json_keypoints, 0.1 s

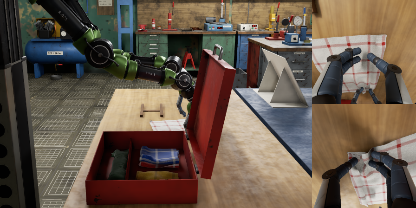R 695 -83 18, 0 0 -100, -100 0 0, 28, tips 0 -23 145, 12 26 146, -12 17 146. L 670 120 47, 0 0 -100, 100 -1 0, 14, tips 0 16 145, 12 -15 147, -12 -15 146. Base. Camera 527 -1522 545, 0 96 -27, 100 0 0
{"right": {"points": [694.2, -83.2, 137.5, 718.4, -83.0, 17.6, 670.7, -82.9, 17.4], "thumb": [0.0, -23.3, 144.6], "index": [11.5, 25.6, 146.3], "middle": [-11.5, 17.4, 145.8]}, "left": {"points": [669.9, 120.0, 166.9, 687.2, 119.5, 47.0, 653.4, 119.7, 46.9], "thumb": [0.0, 16.0, 145.3], "index": [11.5, -14.8, 146.6], "middle": [-11.5, -15.0, 146.5]}, "base": [0.0, 0.0, 0.000]}

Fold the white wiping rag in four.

{"right": {"points": [694.1, -83.3, 137.4, 718.5, -83.3, 17.3, 669.4, -83.2, 17.4], "thumb": [0.0, -25.8, 145.7], "index": [11.5, 24.8, 145.8], "middle": [-11.5, 18.4, 146.8]}, "left": {"points": [669.8, 119.8, 168.5, 694.6, 119.3, 48.6, 646.2, 119.6, 48.3], "thumb": [0.0, 24.0, 145.3], "index": [11.5, -22.8, 146.6], "middle": [-11.5, -23.0, 146.5]}, "base": [0.0, 0.1, 0.000]}
